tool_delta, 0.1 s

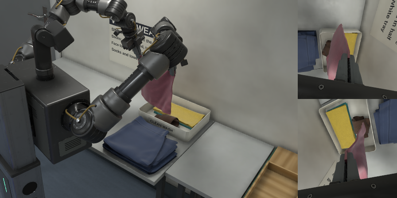R 152 756 1428, 13 93 34, -64 34 -69, 3. L -9 749 1575, 33 93 16, 64 -35 69, 3. Base. Camera 1847, 3 54 84, 100 -5 0

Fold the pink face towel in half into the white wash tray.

R498499501500501500498 L502500500500499500497 B500500501
